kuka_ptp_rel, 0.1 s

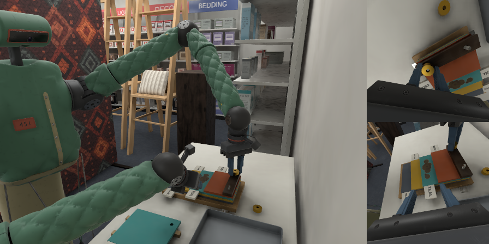R joints 71 18 -77 97 -80 56 -38, 691 250 96, -22 73 -64, 96 28 0, 60. L joints -45 137 17 103 -61 50 2, 756 446 80, 1 0 -100, -45 -89 0, 29. Torso joints 639. Camera 1125 -296 530, -61 73 -30, 77 64 -1

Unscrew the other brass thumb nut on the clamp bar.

L: PTP_REL {A1 0.53, A2 1.52, A3 -1.81, A4 -0.06, A5 2.57, A6 -1.53, A7 10.14}
L: GRIP(0.4)
